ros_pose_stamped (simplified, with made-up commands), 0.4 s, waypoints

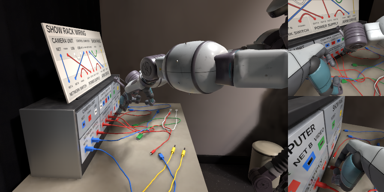R 935 -87 880, 43 16 -89, 0 -99 -17, 0, tips 24 43 133, 27 68 136, 9 56 78. L 783 117 1008, -16 -44 -88, -94 35 -1, 21, tips 24 -30 133, 25 -87 135, 9 -55 93. Base. Camera 697 960 1275, 8 -96 -26, -100 -8 -1
right_pose: {position: {x: 0.9354, y: -0.0868, z: 0.8802}, orientation: {x: -0.972, y: 0.017, z: -0.220, w: 0.085}}
right_gripper: {position: 0.0000}
right_thumb: {thumb_x: 0.0241, thumb_y: 0.0431, thumb_z: 0.1335}
right_index: {index_x: 0.0273, index_y: 0.0683, index_z: 0.1361}
right_middle: {middle_x: 0.0087, middle_y: 0.0556, middle_z: 0.0781}
left_pose: {position: {x: 0.7827, y: 0.1167, z: 1.0076}, orientation: {x: 0.554, y: -0.796, z: 0.141, w: 0.197}}
left_gripper: {position: 0.0212}
left_thumb: {thumb_x: 0.0240, thumb_y: -0.0295, thumb_z: 0.1333}
left_index: {index_x: 0.0252, index_y: -0.0875, index_z: 0.1354}
left_middle: {middle_x: 0.0087, middle_y: -0.0547, middle_z: 0.0931}
base: {forward: 0.0000, left: 0.0000, turn_left: 0.000}

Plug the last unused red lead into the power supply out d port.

right_pose: {position: {x: 0.9453, y: -0.0890, z: 0.8803}, orientation: {x: -0.977, y: 0.012, z: -0.204, w: 0.054}}
right_thumb: {thumb_x: 0.0244, thumb_y: 0.0479, thumb_z: 0.1317}
right_index: {index_x: 0.0283, index_y: 0.0622, index_z: 0.1327}
right_middle: {middle_x: 0.0087, middle_y: 0.0557, middle_z: 0.0780}
left_pose: {position: {x: 0.7828, y: 0.1169, z: 1.0075}, orientation: {x: 0.554, y: -0.796, z: 0.141, w: 0.198}}
left_gripper: {position: 0.0214}
left_thumb: {thumb_x: 0.0240, thumb_y: -0.0293, thumb_z: 0.1333}
left_index: {index_x: 0.0252, index_y: -0.0870, index_z: 0.1354}
left_middle: {middle_x: 0.0088, middle_y: -0.0539, middle_z: 0.0929}
